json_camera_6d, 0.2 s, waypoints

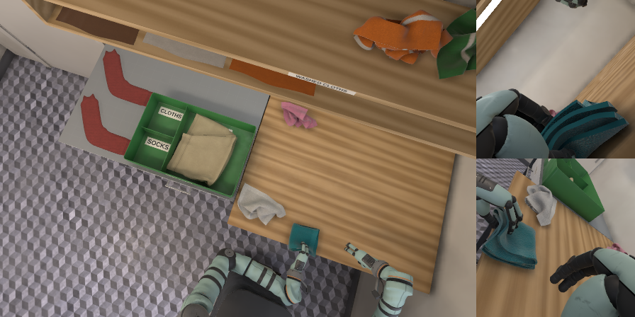R 459 386 1099, 0 20 98, -66 -73 15, 56, tips 12 4 104, 18 73 105, 3 74 105. L 283 386 1209, 21 -43 88, -26 84 48, 8, tips 13 -28 104, 18 -49 105, 4 -49 105. Base. Camera 2073, 0 -21 -98
{"right": {"position": [0.459, 0.386, 1.099], "rotation": [-0.748, 0.649, -0.136, -0.663, -0.733, 0.152], "gripper": 0.056, "thumb": [0.012, 0.004, 0.104], "index": [0.018, 0.073, 0.105], "middle": [0.003, 0.074, 0.105]}, "left": {"position": [0.283, 0.386, 1.209], "rotation": [0.942, 0.330, -0.068, -0.260, 0.839, 0.478], "gripper": 0.008, "thumb": [0.013, -0.028, 0.104], "index": [0.018, -0.049, 0.105], "middle": [0.004, -0.049, 0.105]}, "base": [0.000, 0.000, 0.000]}

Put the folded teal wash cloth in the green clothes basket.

{"right": {"position": [0.459, 0.386, 1.099], "rotation": [-0.748, 0.649, -0.136, -0.663, -0.733, 0.152], "gripper": 0.056, "thumb": [0.013, 0.004, 0.105], "index": [0.018, 0.073, 0.105], "middle": [0.003, 0.074, 0.105]}, "left": {"position": [0.283, 0.386, 1.206], "rotation": [0.942, 0.330, -0.068, -0.260, 0.839, 0.478], "gripper": 0.000, "thumb": [0.013, -0.030, 0.104], "index": [0.018, -0.046, 0.105], "middle": [0.004, -0.047, 0.104]}, "base": [0.000, 0.000, 0.000]}
